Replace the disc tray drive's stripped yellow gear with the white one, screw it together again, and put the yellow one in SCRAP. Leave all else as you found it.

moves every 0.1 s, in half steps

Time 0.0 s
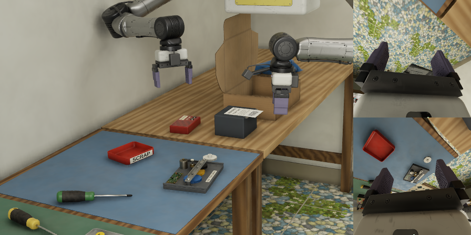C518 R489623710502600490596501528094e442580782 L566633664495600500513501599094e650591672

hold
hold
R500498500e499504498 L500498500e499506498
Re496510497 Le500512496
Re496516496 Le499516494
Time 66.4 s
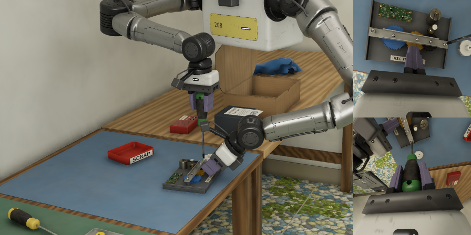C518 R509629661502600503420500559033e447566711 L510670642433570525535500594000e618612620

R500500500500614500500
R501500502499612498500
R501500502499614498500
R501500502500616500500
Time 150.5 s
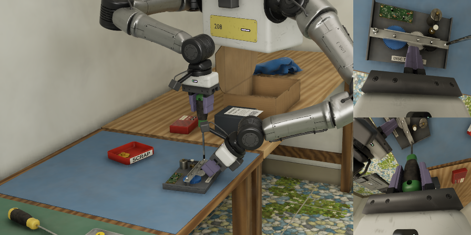C518 R509630660503600504425500567033e448562709 L510670641433570526536500593000e617611618

R504508503498616501500
R501508502498616501500
R501508502500616500500
R500508500500616500500
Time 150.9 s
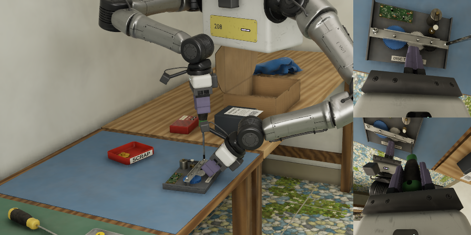C518 R510630660504600500499500600033e447563710 L510670641433570526536500593000e617611618

R501508502500614500500
R501508502500616500500
R501508502500616500500
R501508502500616500500
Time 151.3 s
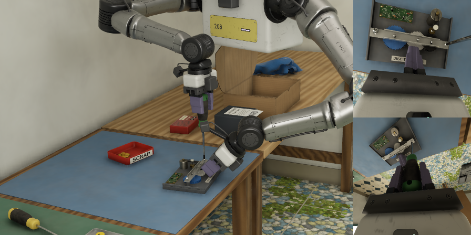C518 R510630659503600497573500568033e447564711 L510670641433570526536500593000e617611618

R499508503500616500500
R499508503500616500500
R499508503500616500500e502508499
R501508502500618500500e506506495
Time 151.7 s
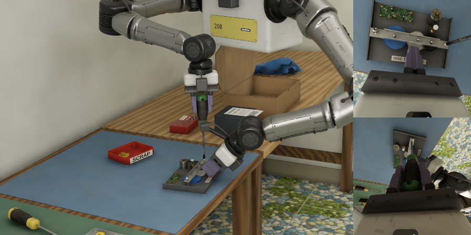C518 R509630659500600496600500492033e447566711 L510670641433570526536500593000e617611618

R501508502500616500500
R501508502500616500500
R499508503500616500500
R499508503500616500500
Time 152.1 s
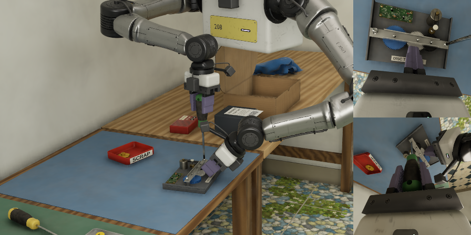C518 R509630659497600498561500421033e448568710 L510670641433570526536500593000e617611618

R500508504500616500500
R500506504500608500500
R500500504500570500500
R501492502500520500500
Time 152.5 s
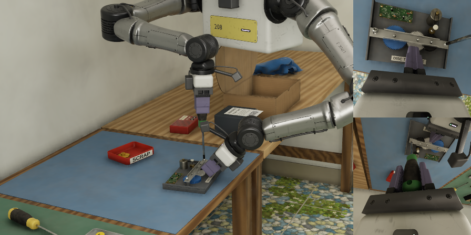C518 R509630660496600500504500400033e448571710 L510670641433570526536500593000e617611618

R501492502500460500500
R500496500500412500500
R501500502500390500500
R503500501500386500500
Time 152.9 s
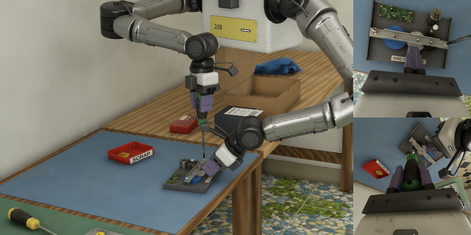C518 R509629660497600497562500422033e447569710 L510670641433570526536500593000e617611618

R503500501500388500500e496482502
R500500500500386500500
R500500500500386500500
R501500502500386500500
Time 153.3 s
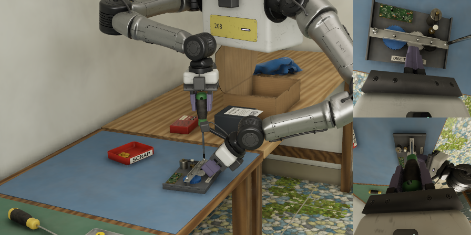C518 R509629659500600496600500492033e447566711 L510670641433570526536500593000e617610618

R503500501500386500500
R503500501500386500500
R502500504500386500500
R502500504500386500500
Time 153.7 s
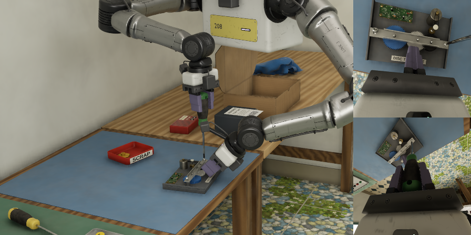C518 R510629660503600497573500568033e446564711 L510670641433570526536500593000e617610618

R502500504500386500500
R501500502500386500500
R501500502500384500500
R501500502502384499500
